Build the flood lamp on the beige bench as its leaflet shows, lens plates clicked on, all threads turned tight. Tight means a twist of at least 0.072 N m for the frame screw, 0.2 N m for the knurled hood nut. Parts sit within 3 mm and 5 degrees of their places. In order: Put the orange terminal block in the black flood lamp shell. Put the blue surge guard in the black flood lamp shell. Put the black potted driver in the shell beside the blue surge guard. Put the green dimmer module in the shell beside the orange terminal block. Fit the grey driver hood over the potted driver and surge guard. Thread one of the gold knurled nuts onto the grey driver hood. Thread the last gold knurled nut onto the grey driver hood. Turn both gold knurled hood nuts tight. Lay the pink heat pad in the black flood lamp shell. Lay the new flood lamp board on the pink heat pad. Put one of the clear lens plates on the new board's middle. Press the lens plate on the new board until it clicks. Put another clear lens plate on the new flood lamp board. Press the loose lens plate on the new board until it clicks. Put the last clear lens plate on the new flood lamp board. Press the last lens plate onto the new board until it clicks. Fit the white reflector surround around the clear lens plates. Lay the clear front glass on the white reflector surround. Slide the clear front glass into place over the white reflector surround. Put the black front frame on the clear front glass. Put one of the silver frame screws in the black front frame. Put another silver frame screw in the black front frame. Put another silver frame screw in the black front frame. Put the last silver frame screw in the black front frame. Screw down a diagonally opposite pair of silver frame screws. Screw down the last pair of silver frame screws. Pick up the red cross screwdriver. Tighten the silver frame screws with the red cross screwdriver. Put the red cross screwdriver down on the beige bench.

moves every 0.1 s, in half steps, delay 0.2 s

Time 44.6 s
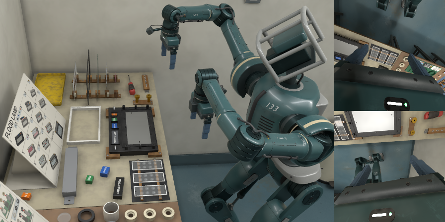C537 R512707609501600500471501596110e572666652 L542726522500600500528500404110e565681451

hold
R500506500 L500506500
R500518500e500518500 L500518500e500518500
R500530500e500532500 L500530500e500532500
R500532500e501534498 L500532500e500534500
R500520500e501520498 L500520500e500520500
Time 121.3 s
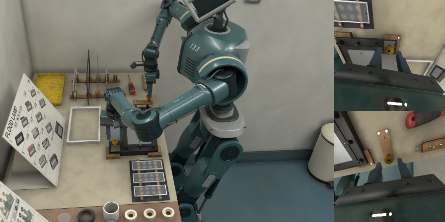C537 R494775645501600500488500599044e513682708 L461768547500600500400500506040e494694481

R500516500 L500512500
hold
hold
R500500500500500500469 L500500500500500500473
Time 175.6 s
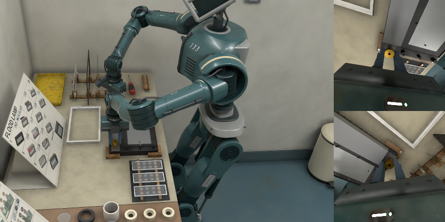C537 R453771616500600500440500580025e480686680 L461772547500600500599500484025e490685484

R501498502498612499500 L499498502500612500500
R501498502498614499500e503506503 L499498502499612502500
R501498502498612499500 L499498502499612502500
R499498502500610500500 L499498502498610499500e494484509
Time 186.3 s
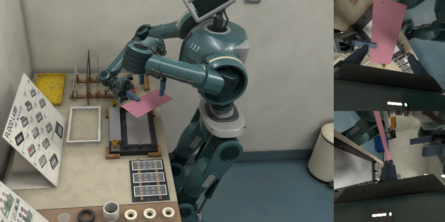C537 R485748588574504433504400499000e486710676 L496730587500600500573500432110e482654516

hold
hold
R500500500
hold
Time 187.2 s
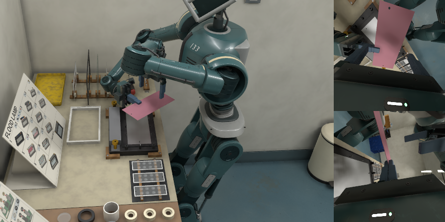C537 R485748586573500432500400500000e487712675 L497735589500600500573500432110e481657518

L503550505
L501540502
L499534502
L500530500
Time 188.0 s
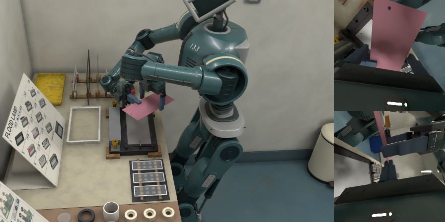C537 R485748586573500432500400501000e487712675 L497750590500600500573500431110e480665522

hold
hold
hold
hold
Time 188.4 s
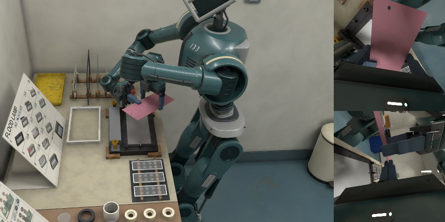C537 R485748586573500432500400500000e487712675 L498750590500600500573500431099e480665522

hold
R500500500500500500520
hold
hold
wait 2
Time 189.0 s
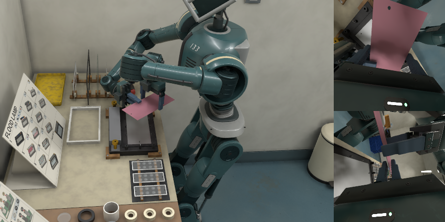C537 R485748586573500432500400500020e487712675 L497750590500600500573500431099e480665522

hold
R494500509503500503500
R485500525510500511500
R474494543518500519500
R466486559525500525500
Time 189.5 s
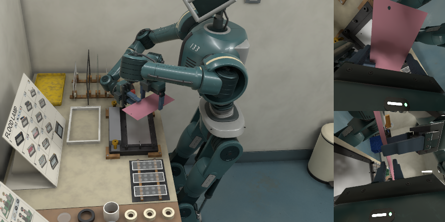C537 R484748588573504432503400498020e487710677 L497750590500600500573500431099e480665522

R461484572526496534510 L496504499500494500500
R457490586526488542500 L490512499500482500500
R453500595524478550500 L480526499500466500500
R447512602523470555500 L469540500500450500500
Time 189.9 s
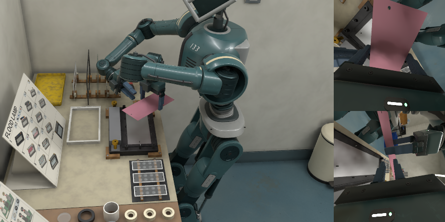C537 R476746603571533437527406481030e488699685 L497751590500600500576500435099e480666522

R444520605520466557500 L461554498500434500500e498530501
R441522607520464557500 L455562499500422500500e498536501
R439522608520462557500 L453568498500420500500e497542505
R437520608522462559500e515462522 L457568499499428502500e498548508
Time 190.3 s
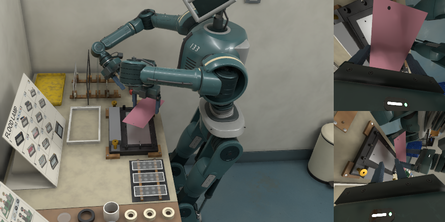C537 R463749627559571463570432480030e488690689 L488763590501600500598499482099e479672522

R437518608522464559500 L469562498499450502500e502544509
R435514607520464559500 L485550500501474502500
R436516603520464557500 L496536499
R438514597519466554500 L500516500
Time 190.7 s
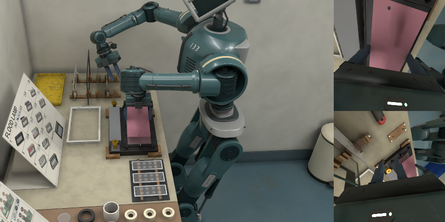C537 R451753646534593484593464493030e493683695 L483774590500600500599500512099e479681524

R446508581517472546500
R462506560512480534500 L500500500
R476504535507488520500 L500500500
R490502516504494509500
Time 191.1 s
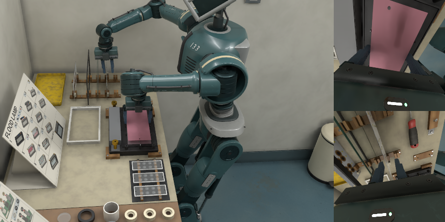C537 R439755664502600499599498511030e500681701 L483776590500600500599500513099e480683524

R497500505
hold
hold
hold
L501502498501500498500
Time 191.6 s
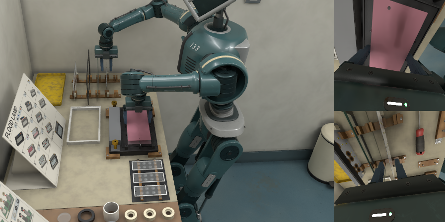C537 R438755665500600500599500513030e502681702 L483776590500600500599500513099e480683524

L503506497501502496500
L503510497
L501514498
L500514500
L500512500
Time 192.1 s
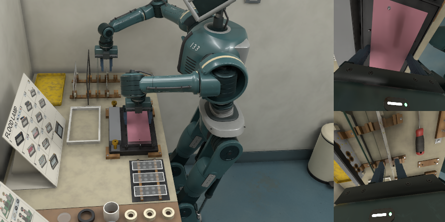C537 R438755665500600500599500513030e502681702 L483778589502600501599498512099e480684524

L500508500
hold
hold
L500500500500500500500
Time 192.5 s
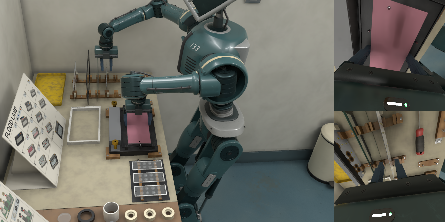C537 R438755665500600500599500513030e502681702 L483780589501600501599499512099e480685524

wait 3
L500500500500500500510
L500500500500500500509
hold
hold
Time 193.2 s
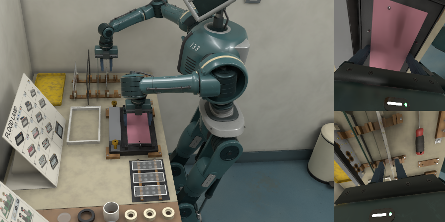C537 R438755665500600500599500513030e502681702 L483780589501600501599499512106e480685524

hold
R499510498 L500484500
R497522495 L502462501501502498500
R497534495 L509434498501516498500
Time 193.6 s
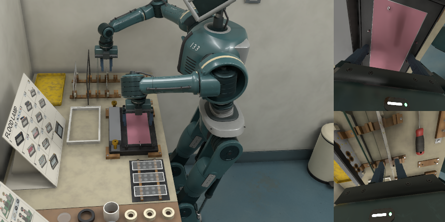C537 R438756665500600500599500513030e501681702 L483779589501600501599499512108e480684524

R499540498 L517412496500532500500
R501538498 L525396498500546500500
R501530498 L530392497500554500500
R500518500 L530392495498558499500
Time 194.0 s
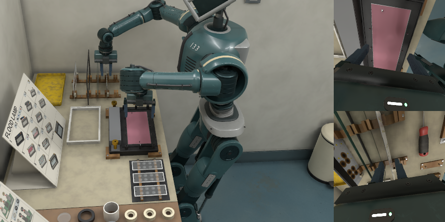C537 R438764664500600500599500513030e500684700 L487759589501600501599499487108e479673520

R500506500500500500470 L532392496498558501500
R500500500 L532394498500558500500
L530398497500554500500
L523418498498544499500
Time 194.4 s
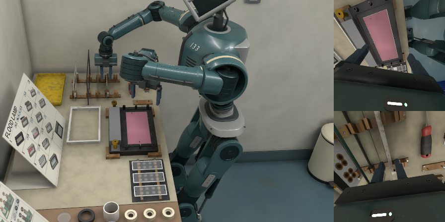C537 R438766664500600500599500513021e499685700 L492739588500600500588500452108e481660517

L517442498498532499500
L511470499499518498500
L502488499
L499498502500500500500
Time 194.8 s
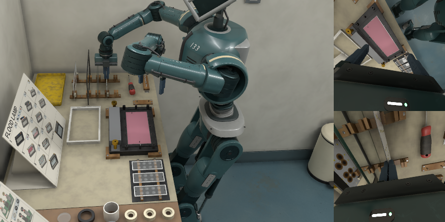C537 R438766664500600500599500513001e499685700 L496726587500600500573500432108e482653515

hold
hold
hold
R498480499
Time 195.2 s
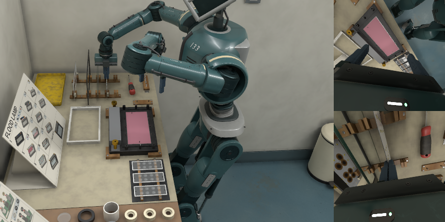C537 R438766664501600500599499513001e499685700 L496726588500600500573500432108e482653515

R498456499
R498430499
R500416500
R504420493499502498500
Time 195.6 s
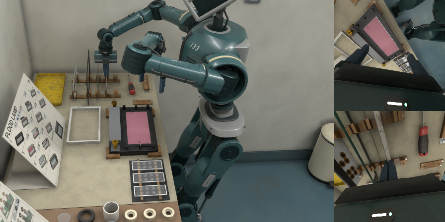C537 R438758664500600500599500513001e500682701 L496726588500600500573500432108e482653515

R513438483494506490500
R529462452485514478500e486486492
R547482421477522463500 Le502492501
R559494402471528453500
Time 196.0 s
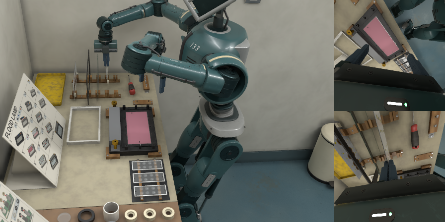C537 R441745660507600495599493508001e501679701 L496726588500600500574499432108e482653515

R564500397469530451500
R564502395470530449500
R562502394470530447500
R562504394473528444500
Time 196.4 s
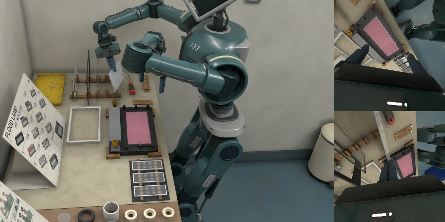C537 R454744639537588471591460493001e495682697 L496726588500600500573500432108e483652516

R562506394476524442500
R562508396478520441500
R560510398481518439500e475548461
R559512400481516439500e476552457
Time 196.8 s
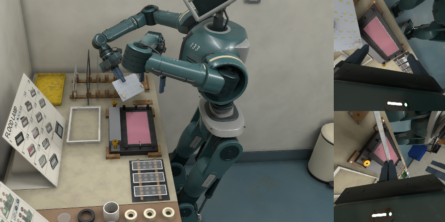C537 R467745617561561449565425489001e490690691 L496726588500600500573500432108e483652516

R557512401481516437500 L501502498
R556512405483514440500 L501512498
R548510411483512444500 L500522500
R539508429487510455500 L500528500
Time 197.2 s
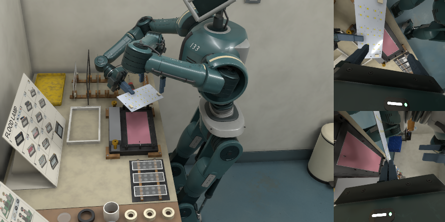C537 R479747597574523436525403494001e486703681 L496726587500600500574500432108e483653515

R527506451492508469500 L500524500
R513502474496504484500 L500516500502500501500
hold
R501500498
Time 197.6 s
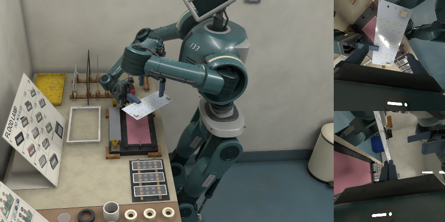C537 R485748586573500432501400500001e487712675 L496731587500600500573500432108e482655516

R500500500500500500500
hold
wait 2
L505518505500502500500
L508540510500504500500
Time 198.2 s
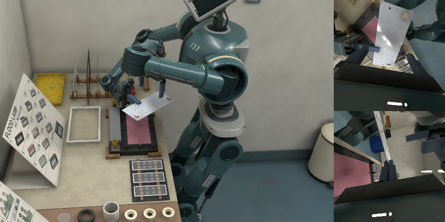C537 R485748586573500432500400500001e487712675 L496731587500600500573500432108e482655516

L509556513
L506558510499502502500
L503550505
L500542500
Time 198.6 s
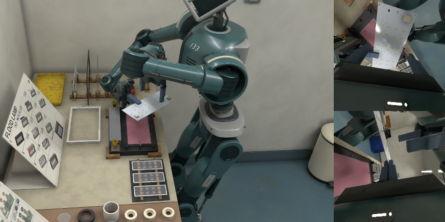C537 R485748586573500432500400500001e487712675 L498741589500600500572500431108e480661520

L498536499
L500530500
L500518500
hold
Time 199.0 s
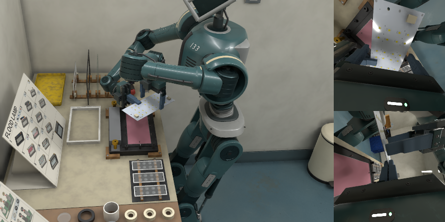C537 R485748586573500432500400500001e487712675 L498749590499600500572500430108e480665522

L500502500
L500500500500500500479
hold
hold
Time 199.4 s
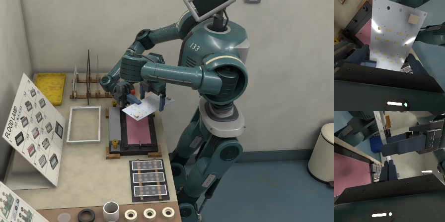C537 R485748586573500432500400500001e487712675 L498750590499600500572500430105e480666522

hold
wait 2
R500500500500500500519
hold
hold
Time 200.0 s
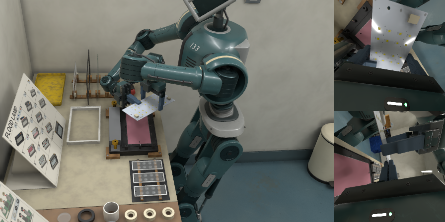C537 R485748586573500432500400500007e487712675 L498750590499600500572500430099e480666522

hold
hold
hold
R496500509503500503500
R485500525510500509500
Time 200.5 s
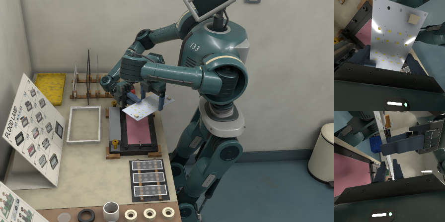C537 R485748586573500432500400500020e487712675 L498750589499600500572500430099e480666522

R474496543518500517500
R467488557525500525500
R466482568524496535500e501430546 L498504501500494500500
R465484578519490546500 L490512499500482500500
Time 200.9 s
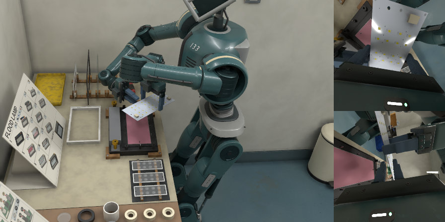C537 R480747593572516433512401489020e487705680 L498750590499600500572500430099e480666522

R465490586514480557500 L480526499500466500500
R463500594509468570500 L469538500500450500500
R462504600505460578500 L461550500500434500500
R461506603504454580500 L454560501500422500500
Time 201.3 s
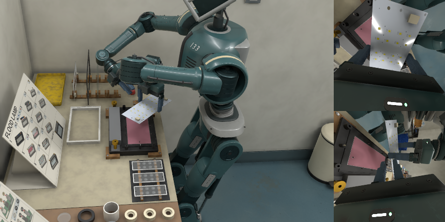C537 R473745611566551445551416484020e489692689 L494755590500600500586500448099e479669522

R458504605507450576500e521478524 L453564498500422500500e499540502
R456502606513446571500e538462537 L459564500500430500500
R457502609517442569500e540462535 L471560499500450500500
R458498607521438563500e540466531 L485550500501474502500
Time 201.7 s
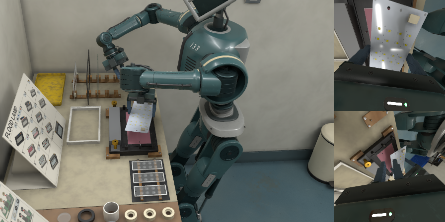C537 R464746632544584467590456507020e497684698 L485768589501600499600499500099e479678523

R458498597523440555500 L494532500501492502500
R462498583523448547500 L498516499
R470498567519458538500
R479496548514470526500
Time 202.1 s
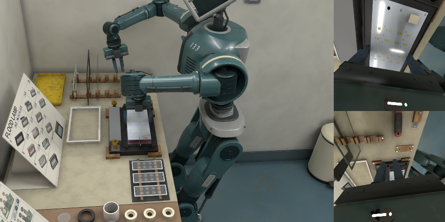C537 R455746652513599493590491542020e505679704 L483776589500600500599500512099e480683524

R489498528509484515500
R495500511
R499500502501498502500
R500500500
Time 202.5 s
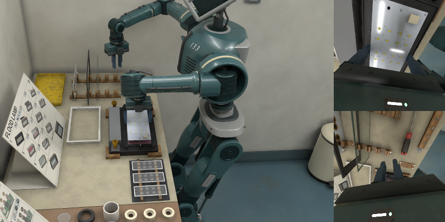C537 R452746659501600500584499555020e510678706 L483776589500600500599500511099e480683524

hold
hold
L501504498501500498500
L502508499
L502510499
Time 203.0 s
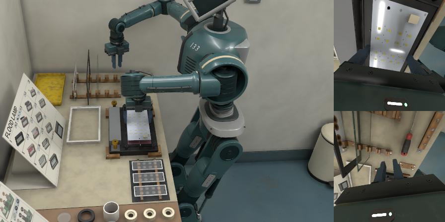C537 R452746659500600500583500555020e510678706 L483776589500600500599500511099e480684523

L500510500
L500510500
L500510500
L500510500
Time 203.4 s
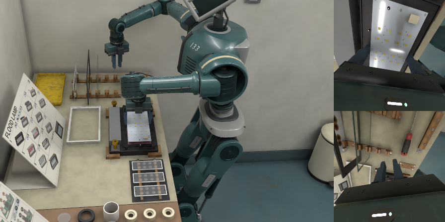C537 R452746659500600500583500555020e510678706 L483778589501600500599499511099e480685524

L500508500
L500506500
L500504500499500498500
hold
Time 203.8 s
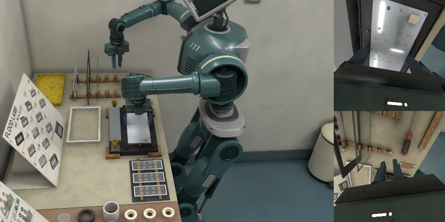C537 R452746659500600500583500555020e510678706 L483779589500600500599500511099e480686524

L500504500501500498500
hold
hold
L500500500500500500500
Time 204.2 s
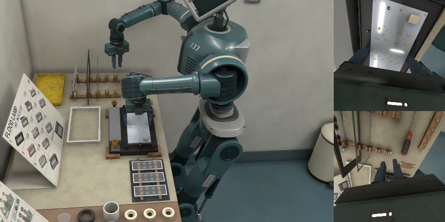C537 R452746659500600500583500555020e510678706 L483779589500600500599500512099e480686524

hold
hold
hold
L500500500500500500510
L500500500500500500509
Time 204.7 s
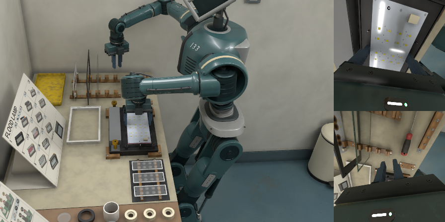C537 R452746659500600500583500555020e510678706 L483779589500600500599500512099e480686524

hold
hold
hold
L500486500501500498500
L500466500501500498460
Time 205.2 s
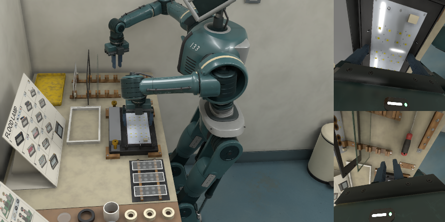C537 R452746659500600500583500555020e510678706 L483779589500600500599500512108e480686524

L501438498501498498460
L502416494500496500460
L507422467500474500500
L516448430498448499500
